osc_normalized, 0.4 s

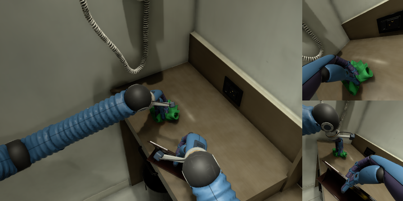R 556 -298 87, 19 38 -91, 98 -11 16, 19, tips 15 16 145, 22 50 142, 5 51 142, -10 50 138. L 760 -187 24, 9 -25 -96, -98 -20 -4, 1, tips 11 -36 144, 23 -49 142, 6 -54 143, -10 -43 137. Camera 52 -406 846, 66 25 -71, 31 -95 -5

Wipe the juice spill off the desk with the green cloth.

[0.000, 0.001, 0.000, 0.000, 0.000, 0.000, 0.92, 0.000, 0.000, 0.000, 0.000, 0.000, 0.000, 0.000, 0.000, 0.000, 0.000, 0.000, 0.000, -0.125, 0.083, -0.020, 0.000, 0.000, 0.000, 1.00, 0.000, 0.000, 0.000, 0.000, 0.000, 0.000, 0.000, 0.000, 0.000, 0.000, 0.000, 0.000]
